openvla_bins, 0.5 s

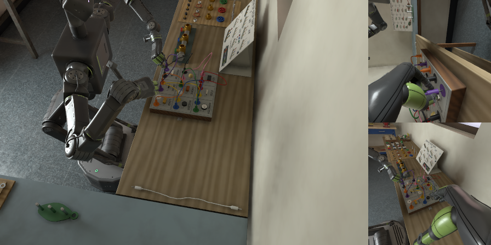R -178 -126 1158, -31 18 94, 81 -47 35, 96, tips 15 -12 123, 21 106 124, 4 106 125, -13 107 122, -28 104 102. L -108 -329 1683, 62 69 36, 46 -70 55, 1, tips 16 -35 124, 16 -57 125, 6 -44 65, -10 -42 58, -21 -41 52. Base. Camera 1247, 2 -59 -81

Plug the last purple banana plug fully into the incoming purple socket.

128 128 128 128 128 128 255 128 128 128 128 128 128 128 128 128 128 128 128 128 128 128 128 129 130 134 131 126 1 128 125 127 128 131 127 128 127 127 129 127 128 128 128 128 128 128 128
